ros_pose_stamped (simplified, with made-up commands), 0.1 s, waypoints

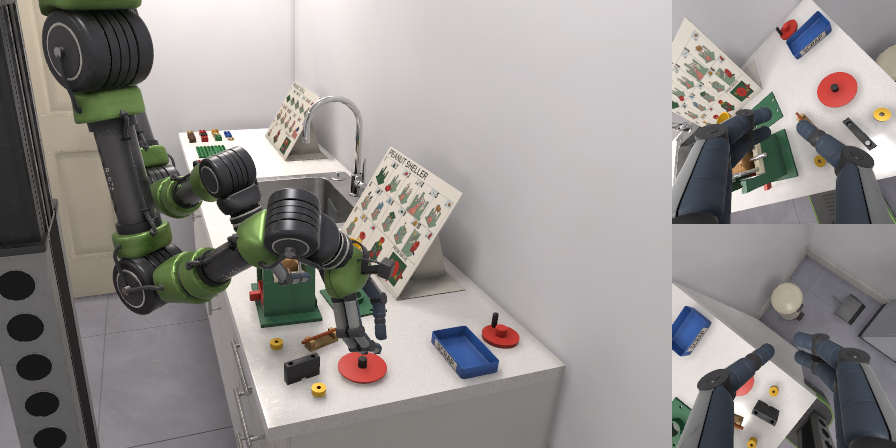R 431 -521 211, 32 -27 -91, -75 -65 -7, 21, tips 0 -19 146, 12 18 146, -12 19 146. L 397 -265 214, 73 17 -66, -38 -70 -60, 27, tips 0 23 146, 12 -22 147, -12 -21 147. Base. Camera 124 -1182 709, 31 86 -39, 94 -33 3
right_pose: {position: {x: 0.4310, y: -0.5207, z: 0.2113}, orientation: {x: 0.886, y: -0.412, z: 0.205, w: 0.054}}
right_gripper: {position: 0.0207}
right_thumb: {thumb_x: 0.0000, thumb_y: -0.0193, thumb_z: 0.1455}
right_index: {index_x: 0.0115, index_y: 0.0185, index_z: 0.1463}
right_middle: {middle_x: -0.0115, middle_y: 0.0186, middle_z: 0.1465}
left_pose: {position: {x: 0.3973, y: -0.2649, z: 0.2141}, orientation: {x: -0.856, y: 0.315, z: -0.344, w: 0.224}}
left_gripper: {position: 0.0270}
left_thumb: {thumb_x: 0.0000, thumb_y: 0.0227, thumb_z: 0.1457}
left_index: {index_x: 0.0115, index_y: -0.0215, index_z: 0.1469}
left_middle: {middle_x: -0.0115, middle_y: -0.0214, middle_z: 0.1466}
base: {forward: 0.0000, left: 0.0000, turn_left: 0.000}

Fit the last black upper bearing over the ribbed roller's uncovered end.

right_pose: {position: {x: 0.4319, y: -0.5216, z: 0.2110}, orientation: {x: 0.886, y: -0.412, z: 0.205, w: 0.057}}
right_gripper: {position: 0.0200}
right_thumb: {thumb_x: 0.0000, thumb_y: -0.0192, thumb_z: 0.1455}
right_index: {index_x: 0.0115, index_y: 0.0186, index_z: 0.1463}
right_middle: {middle_x: -0.0115, middle_y: 0.0187, middle_z: 0.1464}
left_pose: {position: {x: 0.3809, y: -0.3121, z: 0.1541}, orientation: {x: -0.982, y: 0.070, z: -0.148, w: 0.092}}
left_gripper: {position: 0.0266}
left_index: {index_x: 0.0115, index_y: -0.0216, index_z: 0.1469}
left_middle: {middle_x: -0.0115, middle_y: -0.0215, middle_z: 0.1465}
base: {forward: -0.0003, left: 0.0000, turn_left: 0.000}
